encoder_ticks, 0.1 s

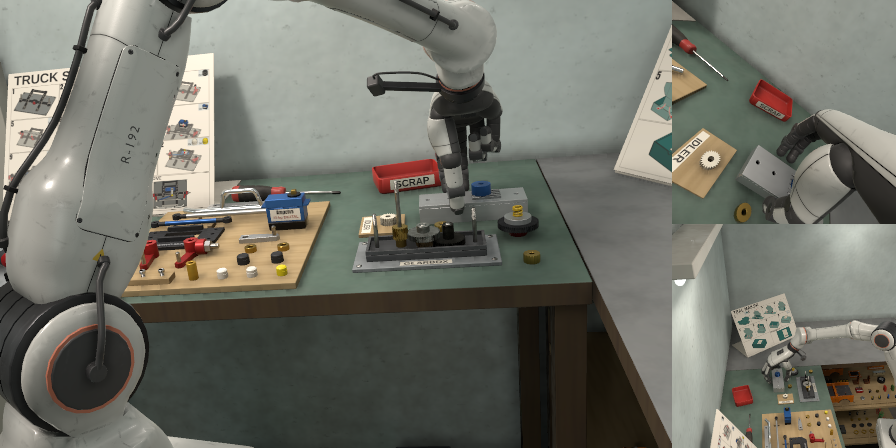R joints 28 24 89 23 46 -74, 700 -230 42, 3 -3 -100, 98 19 2, 67, tips 21 22 177, 34 110 178, 9 111 178, -14 59 85, -31 57 76. Torso joints 409. Base. Camera -377 -433 400, 88 33 -34, 31 -94 -11
2366,2319,3066,2309,2574,1210,67,21,22,177,34,110,178,9,111,178,-14,59,85,-31,57,76,409,0,0,2048

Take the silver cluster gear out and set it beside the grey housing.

2373,2308,3037,2277,2628,1224,68,21,22,177,34,110,178,9,110,178,-14,58,90,-30,56,81,409,0,0,2048
